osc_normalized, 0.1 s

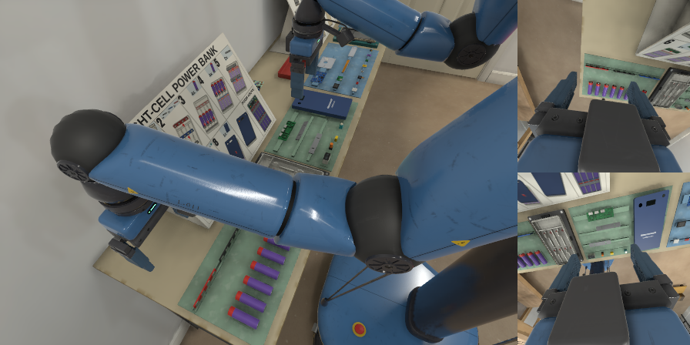R 452 -175 194, 0 0 -100, 0 -100 0, 94. L 530 315 193, 0 0 -100, 0 -100 0, 94. Base. Camera 270 422 626, 30 -53 -79, -91 -42 -7

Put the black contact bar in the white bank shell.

[-0.034, -0.049, -0.081, 0.000, 0.000, 0.000, -1.00, -0.032, -0.058, -0.082, 0.000, 0.000, 0.000, -1.00, 0.000, 0.000, 0.000]
